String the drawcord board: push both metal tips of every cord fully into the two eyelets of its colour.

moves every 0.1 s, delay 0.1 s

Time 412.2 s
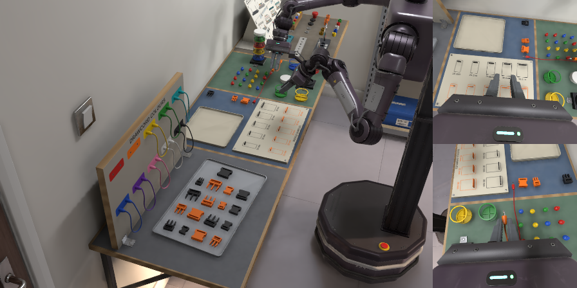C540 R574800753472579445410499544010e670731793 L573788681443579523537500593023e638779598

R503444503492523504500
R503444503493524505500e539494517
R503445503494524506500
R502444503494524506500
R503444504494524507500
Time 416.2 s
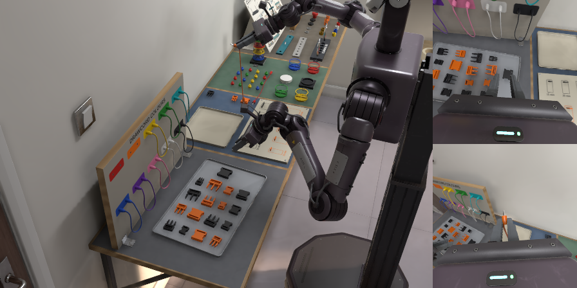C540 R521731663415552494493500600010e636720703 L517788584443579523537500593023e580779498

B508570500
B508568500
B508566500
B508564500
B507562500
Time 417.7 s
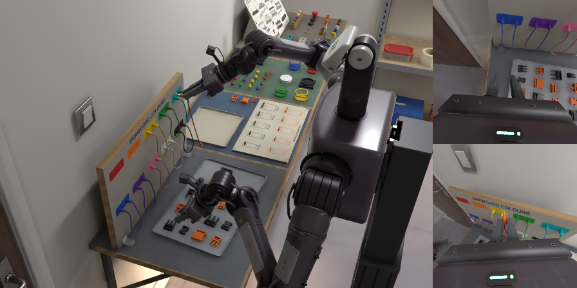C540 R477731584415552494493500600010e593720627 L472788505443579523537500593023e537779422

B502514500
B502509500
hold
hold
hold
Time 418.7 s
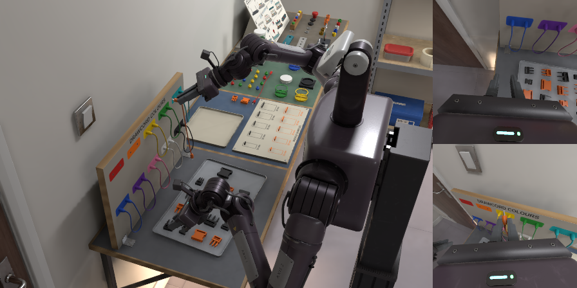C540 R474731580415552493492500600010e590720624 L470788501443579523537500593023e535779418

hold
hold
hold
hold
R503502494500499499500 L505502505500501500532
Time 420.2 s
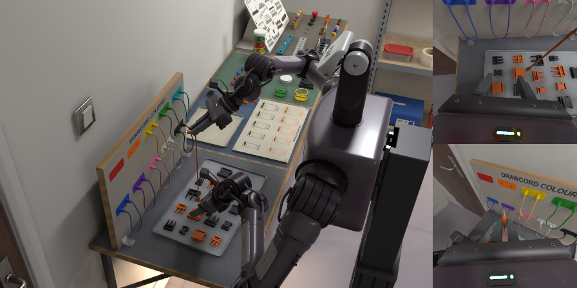C540 R485746556423562484480500598010e582724622 L490803534446576536556500583055e522778432

R502500497500499500500 L522514533501507501500
L518510524501505500500
L512505515501503500500
L506503507
L503501502500501500500
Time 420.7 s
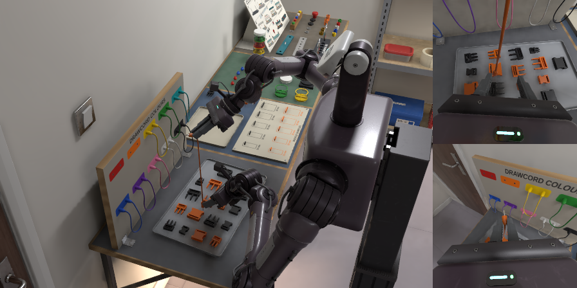C540 R486747555424562483479500598010e582724622 L499809547449575541563500578055e525780440

hold
hold
hold
hold
hold
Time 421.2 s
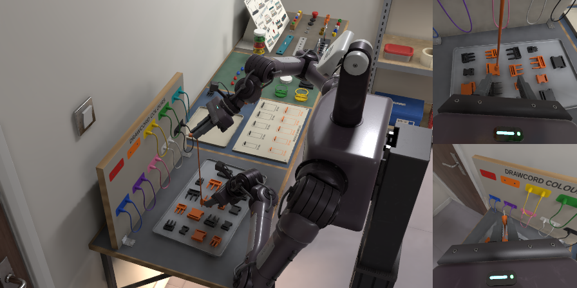C540 R486747555424562484479500598010e582724622 L499809548449575542563500577055e525780440

hold
hold
hold
hold
hold
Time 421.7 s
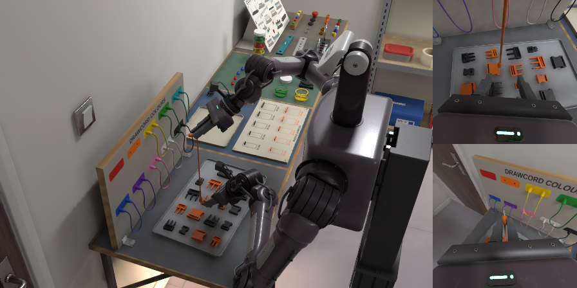C540 R486747555424562484479500598010e582724622 L499809548449575542563500577055e525780440

hold
hold
hold
hold
hold
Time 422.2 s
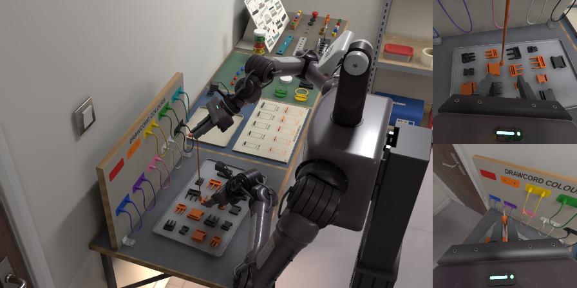C540 R486747555424562484479500598010e582724622 L499809548449575542563500577055e525780440

hold
hold
hold
hold
hold
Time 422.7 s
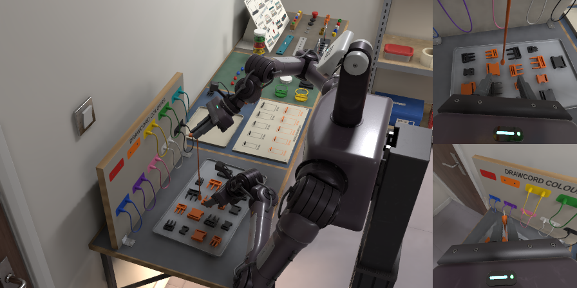C540 R486747555424562484479500598010e582724622 L499809548449575542563500577055e525780440

hold
hold
hold
hold
hold
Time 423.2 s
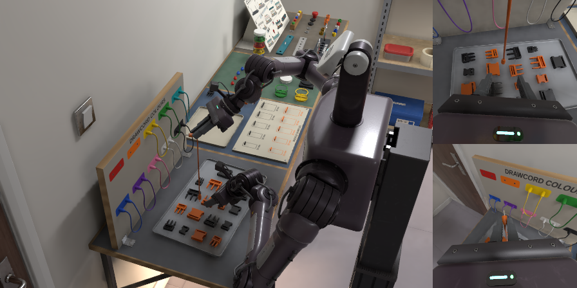C540 R486747555424562484479500598010e582724622 L499809548449575542563500577055e525780440

hold
hold
L497500501500500500470
L493500503
L488501507
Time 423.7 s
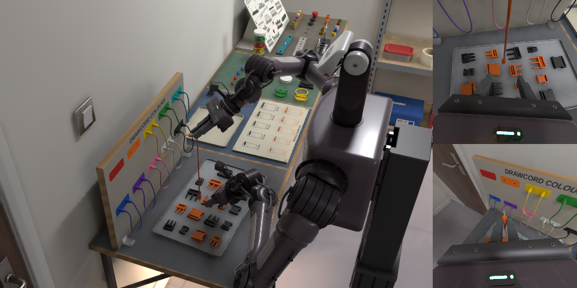C540 R486747555424562484479500598010e582724622 L498810548449575542563500577055e527781441

L484502509
L484503509
L486503509
L489503508
L491502507
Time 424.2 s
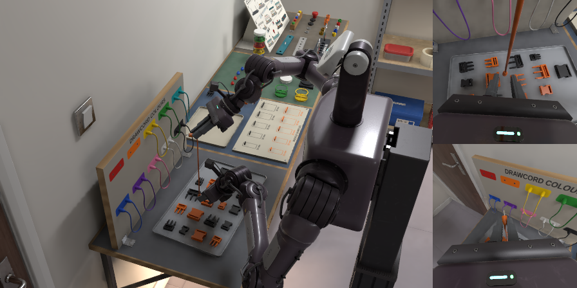C540 R486747555424562484479500598010e582724622 L490811554449575541563500577025e533784446

L493501505
L496501502501500500474
L499500500
hold
hold
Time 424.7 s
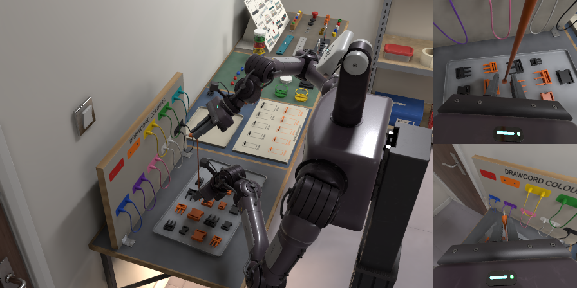C540 R486747555424562484479500598010e582724622 L487812556449575542563500577022e534784448

hold
hold
L500498498500500501500
R499500498499501500500 L497495495499503503500
R496501498498502499500 L493492492497507505500
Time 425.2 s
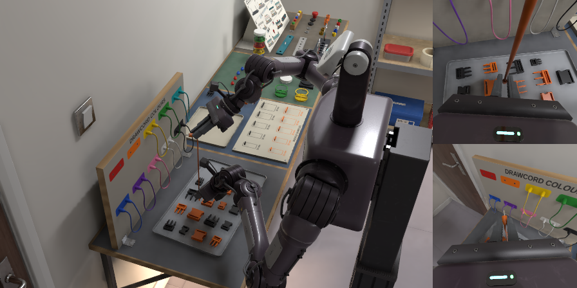C540 R486747555424562484479500598010e582724621 L487812556449575542564501577010e533784447

R493502497497504498500 L487487485496513509500
R491502496495505498500 L483482480494518513500
R489502496494505497500 L480479477493520515500
R489503496493506497500 L479478476493520516500
R489503497493506497500 L479477476493520517500
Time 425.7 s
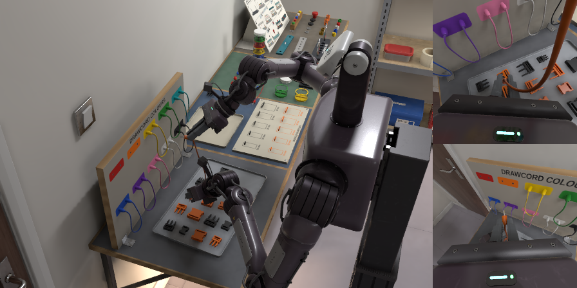C540 R480748554425564484488510599010e576726619 L478803547447568550581524554010e534783433

R489503497494506497500 L479477476493520518500
R488503497494506497500 L479478477493519518500
R488503497493507497500 L479478478493519518500
R488504497493507497500 L481478481493519519500
R487504497493507497500e488500494 L484477485493518519500
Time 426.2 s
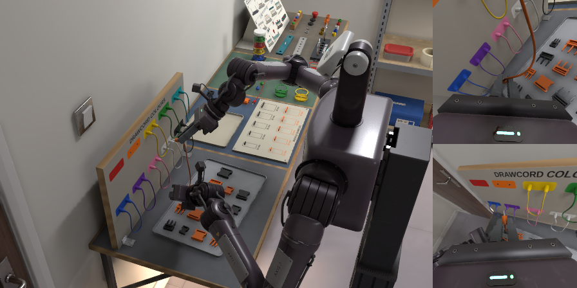C540 R473751553427566485501524597010e570728616 L465791535446556563580557518010e530777418

R486504497492508497500 L485477491493517519500
R486503497492508497500 L486477495493516520500
R485504497492508496500 L487477497494516521500
R485505497491509496500 L488478497494516521500
R485504496491509497500 L487477497494515521500
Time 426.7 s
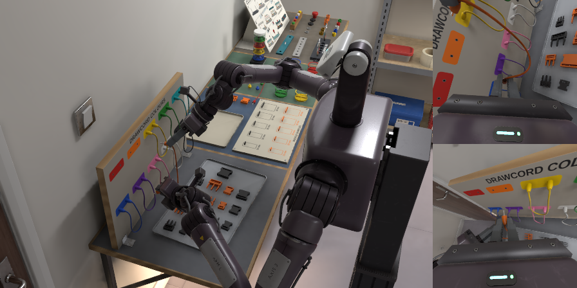C540 R465753552429569485517538591010e562728612 L457779531448544574553584487010e521768410

R485504497492508497500 L488477497494514522500
R484504499493507497500 L488477497495513522500
R483503501494506497500 L488477497495513522500
R481501504497504498500 L489477497496512522500
R481499506499502500500 L490480497496510520500
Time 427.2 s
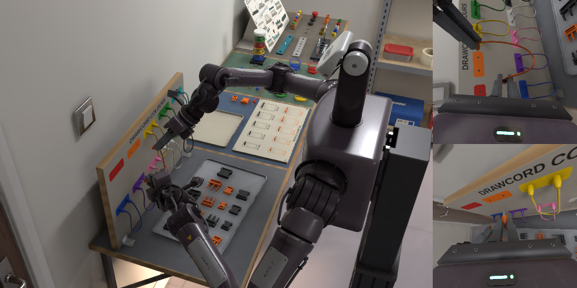C540 R455756552431571485532548582010e556729607 L450767530453531583508595469010e516760405

R486499505 L492485498497507515500
R492499504 L496490499498505510500
R497499503 L499494499
hold
hold
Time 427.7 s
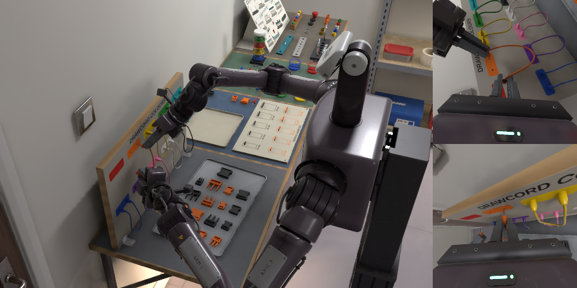C540 R448756554431571486533548581010e554729606 L446761529456525586485593466010e514757403

hold
hold
hold
R502499501 L502499502
hold
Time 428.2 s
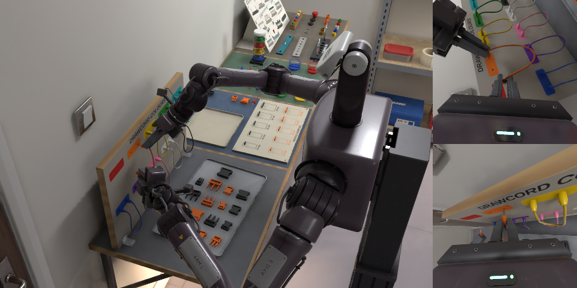C540 R449756554431571486533548581010e554729606 L446761529456525586486593466010e514757404

L502500501
hold
hold
hold
hold
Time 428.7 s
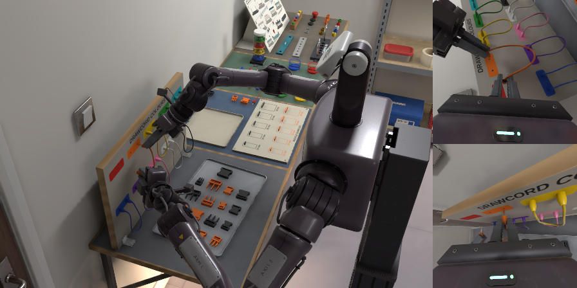C540 R449756554431571486533548581010e554729606 L446761529456525586486593466010e514757404

hold
R501499501
R500499501499500500500
R499498501
R498498501
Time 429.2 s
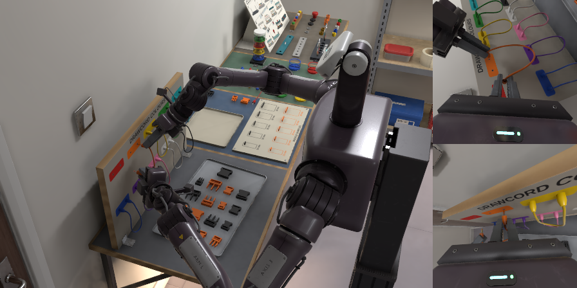C540 R448756554431571485533549581010e554729606 L446761529456525586486593466010e514757404

R498499501
R497499502
R496499502
R496499502
R495499502
